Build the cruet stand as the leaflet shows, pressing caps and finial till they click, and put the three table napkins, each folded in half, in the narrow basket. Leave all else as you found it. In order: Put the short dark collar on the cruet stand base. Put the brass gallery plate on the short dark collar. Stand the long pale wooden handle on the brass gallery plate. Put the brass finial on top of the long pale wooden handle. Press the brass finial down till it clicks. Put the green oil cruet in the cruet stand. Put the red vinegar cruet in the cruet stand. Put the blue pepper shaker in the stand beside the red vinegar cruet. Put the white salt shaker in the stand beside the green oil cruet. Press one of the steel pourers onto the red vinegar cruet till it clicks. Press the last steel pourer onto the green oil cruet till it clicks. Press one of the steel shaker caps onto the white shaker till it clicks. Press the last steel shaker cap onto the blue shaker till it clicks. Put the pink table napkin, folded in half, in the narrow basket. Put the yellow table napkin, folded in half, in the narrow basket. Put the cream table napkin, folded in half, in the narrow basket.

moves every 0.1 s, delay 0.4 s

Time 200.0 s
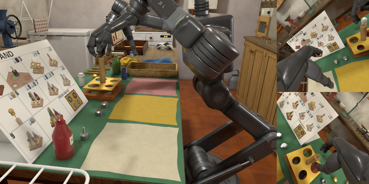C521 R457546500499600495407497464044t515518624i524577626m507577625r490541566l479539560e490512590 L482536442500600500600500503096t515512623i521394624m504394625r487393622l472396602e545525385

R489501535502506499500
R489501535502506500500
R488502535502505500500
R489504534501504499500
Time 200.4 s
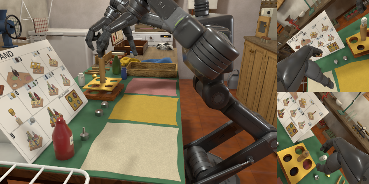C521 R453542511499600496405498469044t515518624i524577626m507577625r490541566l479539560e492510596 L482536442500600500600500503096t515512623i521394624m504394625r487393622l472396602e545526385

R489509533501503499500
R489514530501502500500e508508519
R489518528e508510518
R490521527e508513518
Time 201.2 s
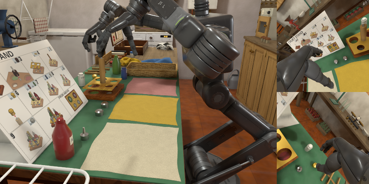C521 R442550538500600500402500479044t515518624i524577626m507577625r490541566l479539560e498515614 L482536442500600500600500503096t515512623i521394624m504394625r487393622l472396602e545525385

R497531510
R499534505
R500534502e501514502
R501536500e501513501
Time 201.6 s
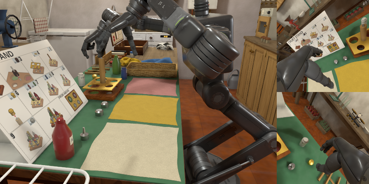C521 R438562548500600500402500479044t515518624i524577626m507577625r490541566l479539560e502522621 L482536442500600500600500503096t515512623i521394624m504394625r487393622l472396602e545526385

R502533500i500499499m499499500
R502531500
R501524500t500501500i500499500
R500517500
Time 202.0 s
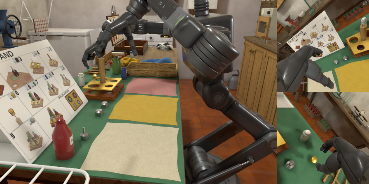C521 R437577550500600500402500479044t515518624i524577626m507577625r490541566l479539560e503529623 L482536442500600500600500503096t515512623i521394624m504394625r487393622l472396602e545526385

R500509501
R501503501
hold
hold
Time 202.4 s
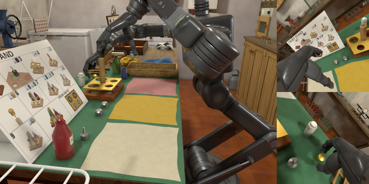C521 R437589550500600500402500479043t515518624i524576625m506576625r490541566l479539560e503535622 L482536442500600500600500503096t515512623i521394624m504394625r487393622l472396602e545525385

hold
Rt500504500i500495500m500495500
hold
Rt500504500i500494500m500495500
Rt500504500i500494500m500495500
Ri500494500m500495500
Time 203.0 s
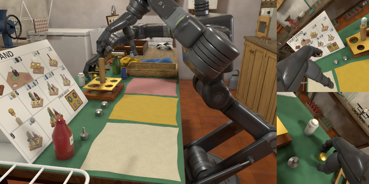C521 R437591550500600500402500479042t515518624i524575625m506576625r490541566l479539560e503536622 L482536442500600500600500503096t515512623i521394624m504394625r487393622l472396602e545525385

Rt500504500i500494500m500495500
Rt500504500i500494500m500495500
Rt500504500i500494500m500495500
Rt500504500i500494500m500495500
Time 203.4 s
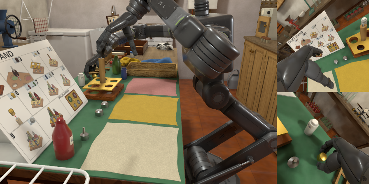C521 R437591550500600500402500479031t515523624i524569626m506570625r490541566l479539560e503536622 L482536442500600500600500503096t515512623i521394624m504394625r487393622l472396602e545525385

Rt500499500i499499499m500495500
Ri499500499m500495500
Rt501508498i499494498m500498499l500500499
Rt502520495i499489498m500495497r500500497l501501498
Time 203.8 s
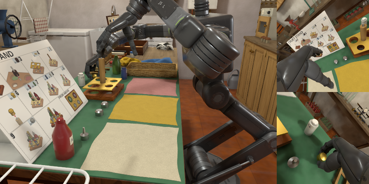C521 R437591550500600500402500479021t515527624i524562626m506563625r490541566l479539560e503536622 L482536442500600500600500503096t515512623i521394624m504394625r487393622l472396602e545525385

Rt502524493i498487497m500494496l501500497
Rm500492496r500500497l501501497
Rt503522493i497487495m500491496r500500497
Rt503522493i497486495r500500497l500500498
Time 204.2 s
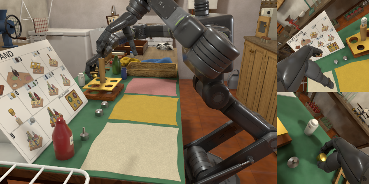C521 R437591550500600500402500479021t515525625i524561625m506559626r490541566l479539560e503536622 L482536442500600500600500503096t515512623i521394624m504394625r487393622l472396602e545525385

Rt503523493r500500497l500500498
Rr500500497l500500498
R501496501t504524492i497486495m499490496l500501498
R501492501t504525491i497485494r500501497l500501498
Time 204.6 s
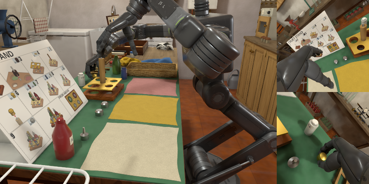C521 R437591550500600500402500479016t514528624i524559626m507560625r490541562l479540556e503536622 L482536442500600500600500503096t515512623i521394624m504394625r487393622l472396602e545525385

R501483500m499490495l500501498
R501475500t504525491i496484494m499489495l500501498
R501467501t505526491r499501498e499483500
R501462501l500501499e499480500
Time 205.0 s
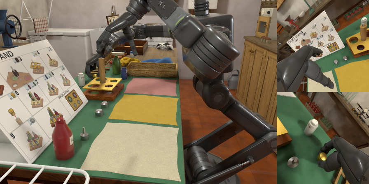C521 R437590550500600500402500479016t514529624i524560626m506560625r490540559l479540553e503536622 L482536442500600500600500503096t515512623i521394624m504394625r487393622l472396602e545525385

R501461500i497483493r500501499e499481499
R502462498t504527490i497482493r500501499
R503463493500499500500t504528490
R506466488500498500500m500489495
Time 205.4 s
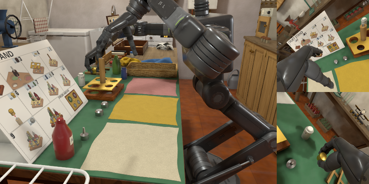C521 R437579550500600500402500479016t515529624i523560626m506559625r490542556l478541551e503532623 L482536442500600500600500503096t515512623i521394624m504394625r487393622l472396602e545526385

R508469483500497500500
R509470478500496500500
R510471476500496500500e493482485
R511471475499495500500
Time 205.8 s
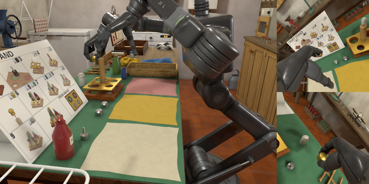C521 R438563548500600500402500478016t515529624i523560626m505559625r490543556l478542551e502524622 L482536442500600500600500503096t515512623i521394624m504394625r487393622l472396602e545526385

R511473475499495500500
R511476475500496500500
R511479472499496500500
R512486470498495500500t503528489i498481492m500490495
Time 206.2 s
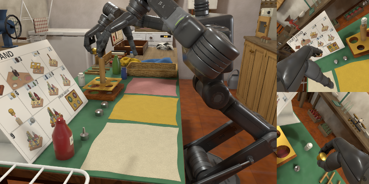C521 R442551538500600500404500473016t515529624i523560626m506559625r490543556l478542551e499517616 L482536442500600500600500503096t515512623i521394624m504394625r487393622l472396602e545525385

R513492468498495500500
R513496467498495501500
R513499465497495501500e493497480
R513502465497495500500e493497478
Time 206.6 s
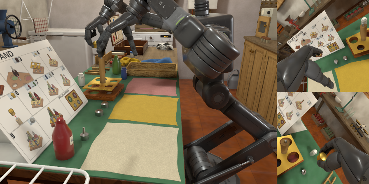C521 R446541526500600499406499466016t515529624i523560626m506559625r490543556l478542551e496512609 L482536442500600500600500503096t515512623i521394624m504394625r487393622l472396602e545525385

R513503468498496500500
R512504471498497501500
R509505478
R507506485499499500500
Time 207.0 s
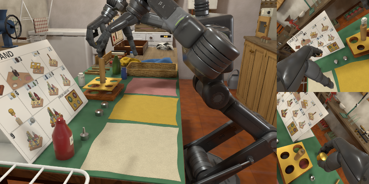C521 R452541510499600495409498459015t514529624i525559626m506559625r490543556l478542551e493510600 L482536442500600500600500503096t515512623i521394624m504394625r487393622l472396602e545525385

R504504493
hold
Rt505528490m499489495
hold
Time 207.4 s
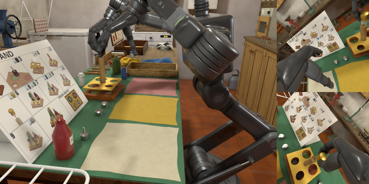C521 R456543499499600494410496456015t514529624i525559626m506559625r490543556l478542551e491510591 L482536442500600500600500503096t515512623i521394624m504394625r487393622l472396602e545526385

hold
R501499501t506535485i494478490m499485493
R501501501501500500500t506537483i494477489m499484492
R502502501t507538483i492476489m499483492
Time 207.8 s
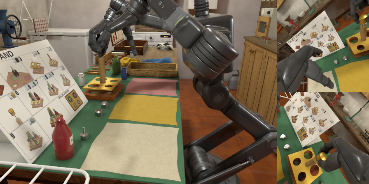C521 R457544497499600493410497456015t514529624i525559626m506559625r490543556l478542551e490511589 L482536442500600500600500503096t515512623i521394624m504394625r487393622l472396602e545526386

R502503501i489477489
R501502501
R501501501i494473487
R501501501
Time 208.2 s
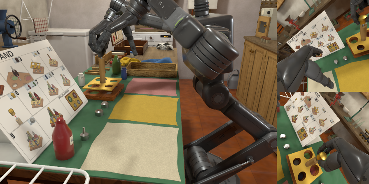C521 R457545497500600494410497456012t514531624i529557625m505558625r490543556l478542551e490511589 L482536442500600500600500503096t515512623i521394624m504394625r487393622l472396602e545526385

R501501501
R501501501
R501501501t504537483i494471486
R501501501
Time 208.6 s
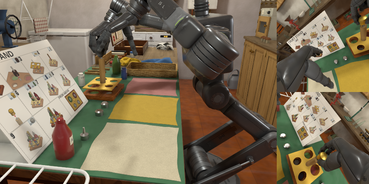C521 R457546497500600494410497456012t516531624i524560626m502556624r490543556l478542551e490512589 L482536442500600500600500503096t515512623i521394624m504394625r487393622l472396602e545526385

R501501501501500500500
R502502501
R502503501
R501499501
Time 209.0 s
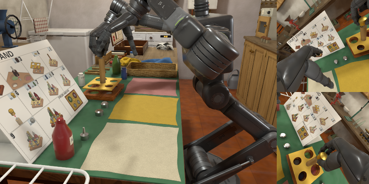C521 R457547497499600494410497456012t516531624i525559626m502556624r490543556l478542551e490512589 L482536442500600500600500503096t515512623i521394624m504394625r487393622l472396602e545526385

R501499501500500500500t503536483
R501499501
hold
hold
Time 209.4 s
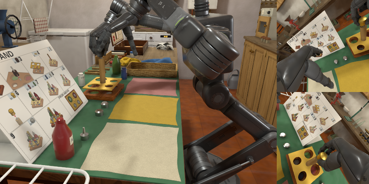C521 R457547497499600495410497456012t516531624i526559626m502556624r490543556l478542551e490512589 L482536442500600500600500503096t515512623i521394624m504394625r487393622l472396602e545526385

Rt505537483i492472485
Rt505536484i493472486
R502498501501500500500t504534485i493473486m504487493
R502498501502500501500t504532487i493474487
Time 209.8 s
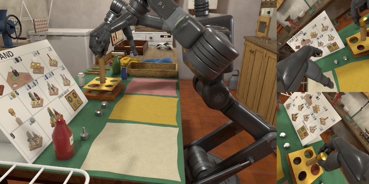C521 R457547497499600495410497456012t514531624i526558626m502556624r490543556l478542551e490512589 L482536442500600500600500503096t515512623i521394624m504394625r487393622l472396602e545526385

R502498501t504531487i495474488m503488494
Rt504530488m500488495
Ri492474487m499489495
R501500501i495474488
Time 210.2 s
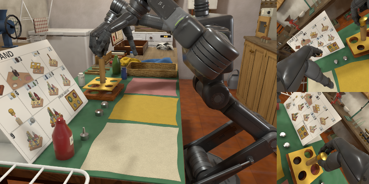C521 R457547497499600496410498456013t514531624i524559626m503557625r490543556l478542551e490512589 L482536442500600500600500503096t515512623i521394624m504394625r487393622l472396602e545526385

Rt505528490i495476489m500490496
R501501500t506525491i495477490m500491496
Ri494478490
R502501501
